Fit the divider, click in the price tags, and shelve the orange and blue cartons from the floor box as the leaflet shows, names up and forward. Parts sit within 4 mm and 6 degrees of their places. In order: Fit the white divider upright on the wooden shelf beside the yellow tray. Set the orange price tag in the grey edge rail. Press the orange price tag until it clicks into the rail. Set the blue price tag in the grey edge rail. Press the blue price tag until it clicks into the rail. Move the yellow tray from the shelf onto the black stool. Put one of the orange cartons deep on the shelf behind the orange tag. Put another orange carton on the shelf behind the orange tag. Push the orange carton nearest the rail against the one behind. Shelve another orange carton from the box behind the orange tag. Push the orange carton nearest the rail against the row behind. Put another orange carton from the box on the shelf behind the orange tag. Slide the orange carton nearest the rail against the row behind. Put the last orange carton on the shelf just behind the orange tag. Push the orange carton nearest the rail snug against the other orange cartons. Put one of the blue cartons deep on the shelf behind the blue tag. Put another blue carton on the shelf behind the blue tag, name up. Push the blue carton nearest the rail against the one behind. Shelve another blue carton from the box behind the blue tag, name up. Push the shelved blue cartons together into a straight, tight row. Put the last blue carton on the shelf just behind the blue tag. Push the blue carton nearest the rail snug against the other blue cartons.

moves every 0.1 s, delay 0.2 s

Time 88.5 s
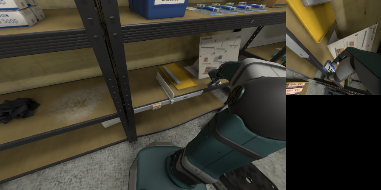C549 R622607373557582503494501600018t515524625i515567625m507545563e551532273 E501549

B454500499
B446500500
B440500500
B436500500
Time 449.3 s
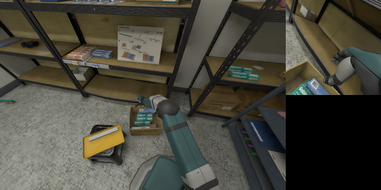C549 R495704403488598514481484597058t515511624i521583625m504584626e528594310 E535549

R532542520496508501500
R531540518496507501500
R527535516497506501500
R521528513498505501500
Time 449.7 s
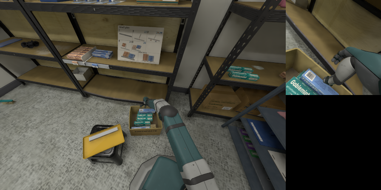C549 R508722411488599508492491599058t515511624i521583625m504584626e534614314 E535549

R513515507
R505505502500501500500
hold
hold
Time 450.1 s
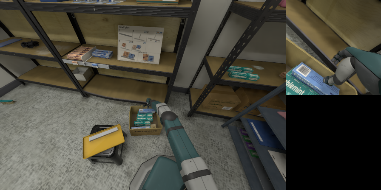C549 R514729415488599507497493600058t515511624i521583625m504584626e537625314 E535549

hold
R512497492500502500500
R525495482500503500500
R535494475500505500500
R539494470500506500500
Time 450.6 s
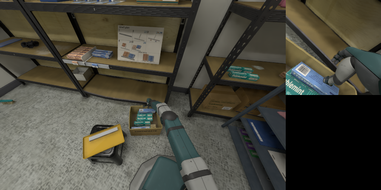C549 R518729412488599507499493600058t515511624i521583625m504584626e539618315 E535549

R542493468500506500500
R543493469499506500500
R543494469499507500500
R543494469499507500500
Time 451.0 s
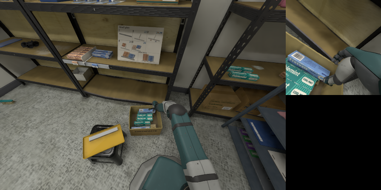C549 R536726398488599509509492599058t515511624i521583625m504584626e547603315 E535549

R543494469499507500500
R544494469499508500500
R545494469500508500500
R545495470500508500500
